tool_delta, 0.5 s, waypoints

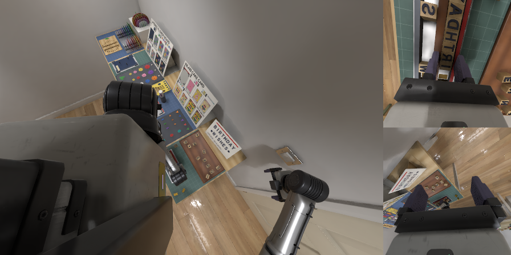R 355 607 -18, 0 100 0, 9 0 -100, 94. L -107 917 75, -22 91 37, 86 0 52, 35. Base. Head 85 68. Camera 1776, 0 93 38, 100 0 0

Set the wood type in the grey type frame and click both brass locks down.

R500500500 L567530503501500499503 B500500500
